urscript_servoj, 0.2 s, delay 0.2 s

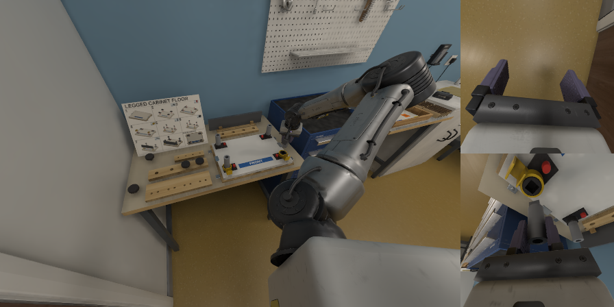R joints 52 142 -107 103 -81 39 -118, -77 -753 981, -6 -26 -96, 97 -23 0, 29. L joints 24 -11 138 49 6 8 140, 75 360 392, -31 44 -84, 93 31 -19, 94. Torso joints 336. Base. Head -85 44. Camera 167 -82 1490, 6 -72 -69, -100 -9 0
servoj([0.9161, 2.4845, -1.8604, 1.7921, -1.4134, 0.6758, -2.0665]) # right
rq_move(176) # right
servoj([0.4250, -0.1905, 2.4106, 0.8467, 0.0993, 0.1470, 2.4356]) # left
rq_move(0) # left
set_torso([0.336])
set_base([0.000, 0.000, 0.0000])
set_head([-1.4823, 0.7678])

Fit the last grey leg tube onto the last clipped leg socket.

servoj([0.8080, 2.4262, -1.8539, 1.8024, -1.4050, 0.7047, -1.5321]) # right
rq_move(255) # right
servoj([0.4225, -0.1891, 2.4093, 0.8404, 0.0995, 0.1503, 2.4364]) # left
set_head([-1.4803, 0.7690])
